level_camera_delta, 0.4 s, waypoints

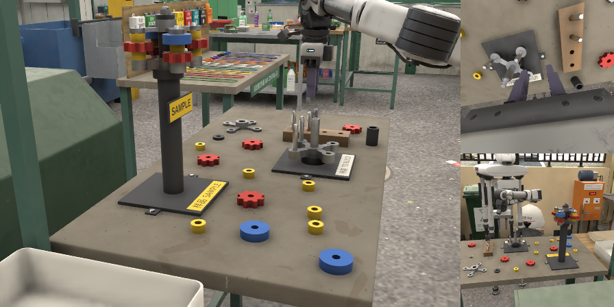R 205 250 1202, 0 100 0, 32 0 95, 33. Base. Camera 1265, 0 33 94, 100 0 0

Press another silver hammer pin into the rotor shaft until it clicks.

R517518584500499500501
